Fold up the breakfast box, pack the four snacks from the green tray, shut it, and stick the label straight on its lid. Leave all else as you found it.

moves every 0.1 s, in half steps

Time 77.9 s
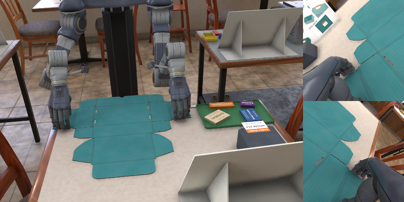C530 R410665504498599512510512401067t515505624i521587626m504588626r488589622l473590609e373656575 L516665513499599512491488599071t515497624i521410625m504412625r488409622l473408608e505664588

R514452506496498493500t500505500i500497500m500495500r500495500l500496500 L501452488502500508500t500516499i500487500m501477500r500487500l499488494
R534460520487496484500t500505500i500496500m500496500r500495500 L502456470493498520500i500490499m500486499r500492500
R550480534480496476500t500505500 L505476459488494532500i500493498m500496499r500496500l499494497
R556490540477496474500l499503498 L505490454485494535500i500497499r500497500l499495497
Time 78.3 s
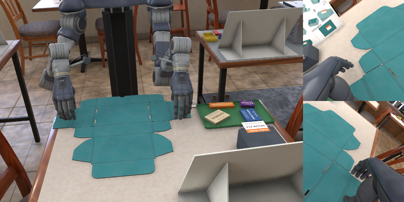C530 R417658507509599504513503401054t515512624i521581626m504580625r488581622l474583611e374658577 L515657507485599508490490599096t515512623i521396625m504392625r487395622l472399604e506659581

R556494540475496475500t500506500i500498500m500498500l499499498 L504496452485494535500
R556496540477496474500t500501500m500499500l499502499 L502500453484494534500
R555496539476494472500m499500500l500495499 L502500453484494534500
R555496539476494472500t500499500m500501500l499500499 L502500453485496535500
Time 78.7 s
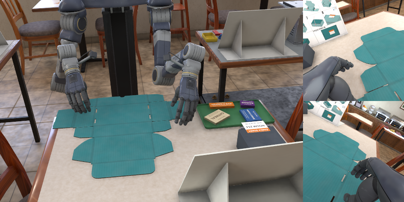C530 R430657515529595486515482403049t515515624i521579626m504579625r488580622l473583610e381669592 L515657496460591497488498599096t515512623i521396625m504393625r487393622l472399604e506657578

R555498539475496475500 L504500452483494536500
R558498539475496475500 L504502452482494535500
R558498539477494474500 L503504455484494534500
R558502539477494474500i500501500 L500504454484494534500
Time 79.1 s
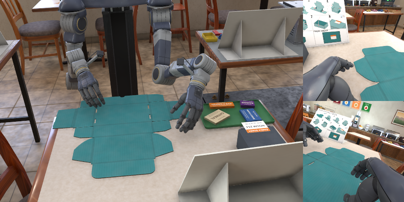C530 R444655522547583471513461409050t515514624i521579626m504580625r488580622l472582609e393676614 L515657485437576485484506599096t515512623i521396625m504393625r487393622l472399604e507655576

R557510535478496476500 L499502453485494535500
R556526524484498483500 L502502453485494535500
R551536514493498490500 L502504453484494534500
R533536507 L499506453484494534500
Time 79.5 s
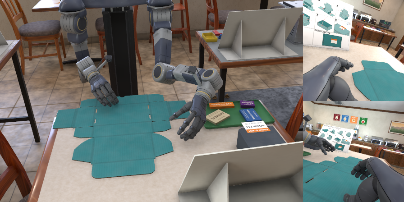C530 R456660527558573463509450414050t515514624i521580626m504580625r488580622l472582609e404675633 L514657474420555475478512597096t515512623i521396625m504393625r487393622l472399604e508651574

R516532505499500498500 L497504461487494530500
R505526504 L499500480492496515500
R499522503
R499512503t499496501
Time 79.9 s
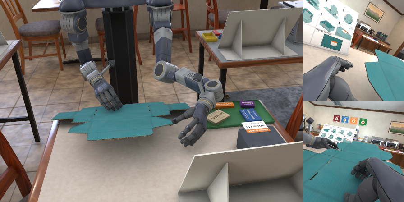C530 R458665528559572462508449415047t516518624i521580626m504580625r488580622l472582609e407674637 L514657468414542470474514595096t515512623i521396625m504393625r487393622l472399604e509649572

hold
Rt497494501
Rt497493500
Rt497492500r499499500 L498498501
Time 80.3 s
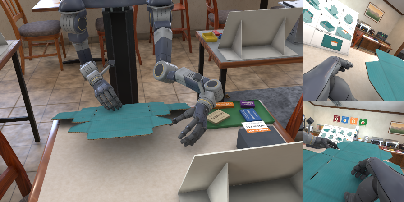C530 R458665528559572462508449415046t516518625i521580626m504580625r488581622l472582609e407674638 L514657468414542470474514595096t515512623i521396625m504393625r487393622l472398604e509649572

Rt497491500
Rt496491500 L496498500
R500508500t496490500r499499500
Rt496490500
